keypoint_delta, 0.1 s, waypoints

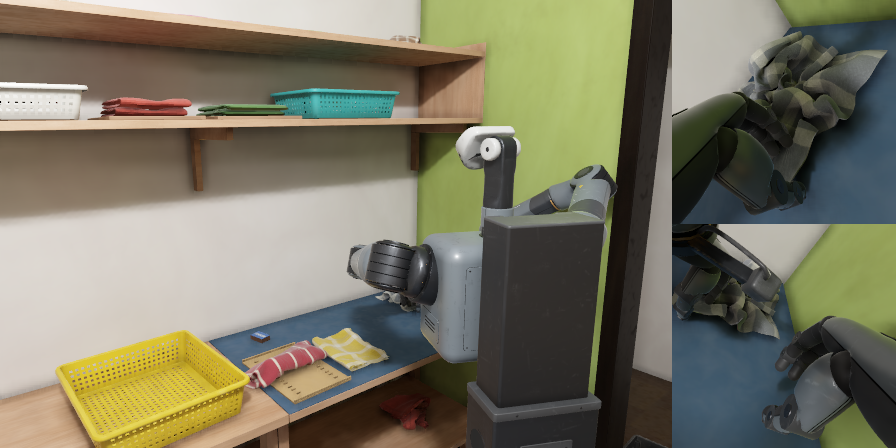R 445 564 1571, -1 100 6, -12 -6 99, 40, tips 17 18 123, 26 74 124, 6 75 124, -15 76 121. L 276 643 1647, 0 100 -2, 22 -1 -97, 40, tips 16 -18 124, 26 -75 125, 6 -75 124, -15 -75 121. Base. Camera 663, 0 20 98, 100 2 0

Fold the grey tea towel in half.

R500500500500500495500500504t500500500i500500500m500499500r500501500 L497502510500500500501500500t500501500i500500500m500499501r500500500 B499500500
